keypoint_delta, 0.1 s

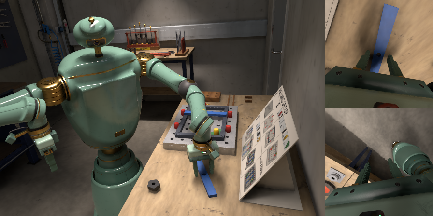R -439 503 707, 1 100 -1, -60 1 80, 50. L 94 649 778, 1 100 1, -99 1 -13, 50. Base. Camera 674, -4 42 91, 99 10 0

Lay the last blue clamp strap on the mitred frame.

R500500500 L501510500498499500498500500 B500500500
